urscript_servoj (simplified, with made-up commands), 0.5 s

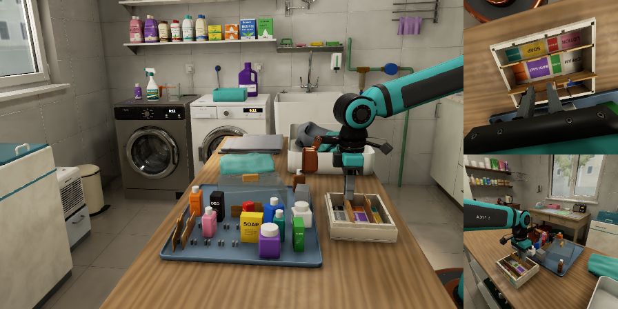R joints -23 -9 116 0 73 16, 511 187 897, 0 0 -100, -12 99 0, 23. Base. Camera 541 1150 1293, 28 -91 -29, -96 -29 -3
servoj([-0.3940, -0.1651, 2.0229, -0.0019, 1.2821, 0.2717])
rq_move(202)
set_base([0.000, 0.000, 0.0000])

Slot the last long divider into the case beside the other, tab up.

servoj([-0.3952, -0.1590, 2.0468, -0.0016, 1.2522, 0.2731])
rq_move(225)
set_base([0.000, 0.000, -0.0001])
